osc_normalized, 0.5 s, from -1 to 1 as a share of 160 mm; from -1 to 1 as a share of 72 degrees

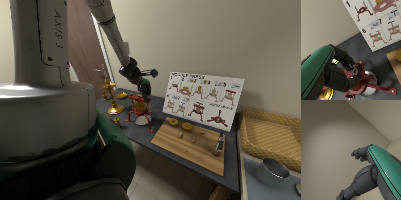R 385 -449 377, 71 70 11, 67 -71 21, 96, tips 15 -12 123, 21 106 124, 4 106 125, -13 107 122, -28 104 102. L 389 508 212, 0 0 -100, -85 -53 0, 22, tips 17 -28 125, 23 -66 126, 6 -64 125, -10 -40 66, -21 -39 60. Base. Head 52 29. Camera 102 71 519, 49 69 -53, 78 -62 -8

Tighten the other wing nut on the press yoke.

[0.000, 0.000, 0.000, 0.000, 0.000, 0.000, -1.00, 0.000, 0.000, 0.000, 0.000, 0.000, 0.000, 0.000, 0.000, 0.000, 0.000, 0.000, 0.000, 0.000, 0.000, 0.000, 0.010, 0.005, 0.000, 0.003, -0.001, -0.336, 0.82, -0.024, -0.010, -0.002, -0.003, 0.007, -0.001, 0.000, 0.000, 0.000, 0.000, 0.000, 0.000, 0.000, 0.000, 0.000, 0.000, 0.000, 0.000, 0.000, 0.000]
